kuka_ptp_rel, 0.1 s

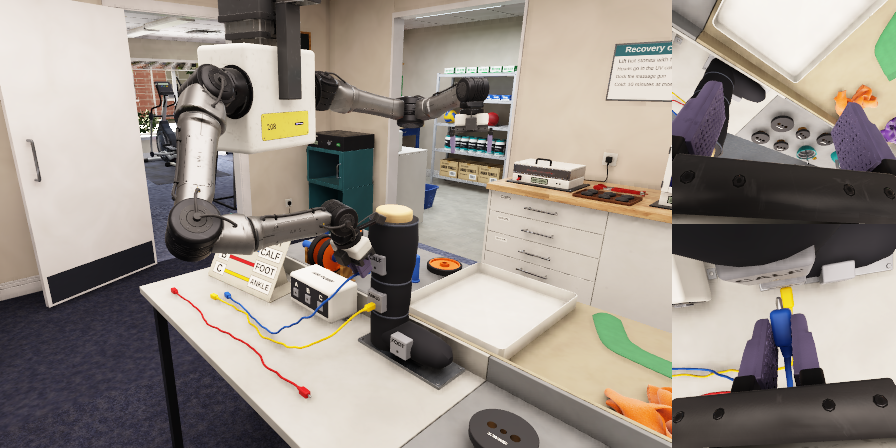R joints 31 39 -67 114 49 -62 -10, 388 -82 1072, 13 47 -88, 96 -27 0, 16. L joints 62 61 -52 105 80 -100 142, 509 371 1334, 8 -5 -100, 97 24 7, 94. Torso joints 723. Base. Camera 889 -985 1517, -52 80 -30, 84 54 0

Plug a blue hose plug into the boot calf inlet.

R: PTP_REL {A1 0.16, A2 -0.60, A3 -0.09, A4 -0.34, A5 -0.19, A6 -0.23, A7 0.18}
R: GRIP(0.0)
